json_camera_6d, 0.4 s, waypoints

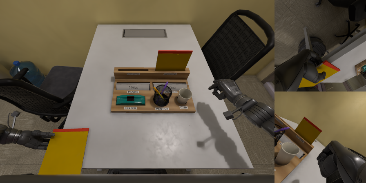R 372 -14 648, -15 1 99, -21 -98 -3, 0, tips 21 44 81, 17 48 124, 6 43 75, -10 40 67, -22 38 60. L -412 223 641, 100 -2 2, 0 -56 -83, 29, tips 15 -23 124, 21 -66 125, 4 -68 125, -12 -69 121, -28 -69 109. Base. Head 0 54. Camera 658, 0 -57 -82
{"right": {"position": [0.372, -0.014, 0.648], "rotation": [-0.965, 0.214, -0.150, -0.212, -0.977, -0.026], "gripper": 0.000, "thumb": [0.021, 0.044, 0.081], "index": [0.017, 0.048, 0.124], "middle": [0.006, 0.043, 0.075], "ring": [-0.010, 0.040, 0.067], "little": [-0.022, 0.038, 0.060]}, "left": {"position": [-0.412, 0.223, 0.641], "rotation": [-0.026, -0.826, 0.563, 0.001, -0.563, -0.826], "gripper": 0.029, "thumb": [0.015, -0.023, 0.124], "index": [0.021, -0.066, 0.125], "middle": [0.004, -0.068, 0.125], "ring": [-0.012, -0.069, 0.121], "little": [-0.028, -0.069, 0.109]}, "base": [0.000, 0.000, 0.000], "head": [-0.001, 0.950]}

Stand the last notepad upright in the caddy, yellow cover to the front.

{"right": {"position": [0.372, -0.013, 0.648], "rotation": [-0.965, 0.213, -0.150, -0.212, -0.977, -0.026], "gripper": 0.000, "thumb": [0.022, 0.044, 0.081], "index": [0.017, 0.048, 0.125], "middle": [0.006, 0.043, 0.074], "ring": [-0.010, 0.040, 0.067], "little": [-0.022, 0.038, 0.060]}, "left": {"position": [-0.410, 0.223, 0.641], "rotation": [-0.026, -0.826, 0.563, 0.000, -0.563, -0.826], "gripper": 0.016, "thumb": [0.015, -0.030, 0.124], "index": [0.021, -0.058, 0.125], "middle": [0.004, -0.062, 0.125], "ring": [-0.012, -0.062, 0.121], "little": [-0.028, -0.061, 0.109]}, "base": [0.000, 0.000, 0.000], "head": [-0.001, 0.950]}
